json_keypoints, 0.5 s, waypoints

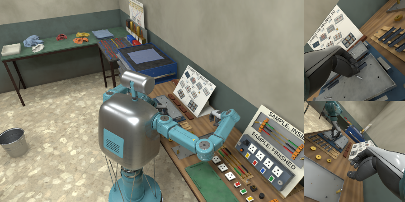R 391 -437 192, 15 21 -97, 55 79 26, 22, tips 15 29 124, 22 65 125, 4 65 125. L 417 -14 45, 15 -8 -98, -89 43 -17, 0, tips 15 -38 124, 20 -53 125, 4 -53 124. Base. Camera -764 -845 1198, 64 51 -57, 61 -79 -4
{"right": {"points": [373.1, -462.3, 307.5, 379.8, -453.2, 186.2, 402.8, -420.2, 197.1], "thumb": [14.9, 28.7, 124.0], "index": [21.6, 65.5, 125.4], "middle": [4.1, 65.2, 125.4]}, "left": {"points": [398.9, -4.5, 163.4, 408.5, -9.6, 43.5, 426.3, -18.2, 47.0], "thumb": [14.6, -38.2, 123.9], "index": [20.5, -53.3, 125.2], "middle": [3.9, -52.7, 124.5]}, "base": [0.0, 0.0, 0.000]}

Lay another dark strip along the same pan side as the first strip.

{"right": {"points": [373.2, -462.3, 307.5, 379.8, -453.4, 186.2, 403.0, -420.0, 197.2], "thumb": [14.7, 28.7, 124.0], "index": [21.5, 65.5, 125.4], "middle": [4.0, 65.4, 125.4]}, "left": {"points": [399.0, -4.6, 161.5, 397.3, -4.2, 39.4, 437.2, -23.6, 47.1], "thumb": [14.7, -25.5, 124.3], "index": [20.9, -65.5, 125.0], "middle": [4.1, -67.6, 125.7]}, "base": [-0.1, 0.0, 0.000]}
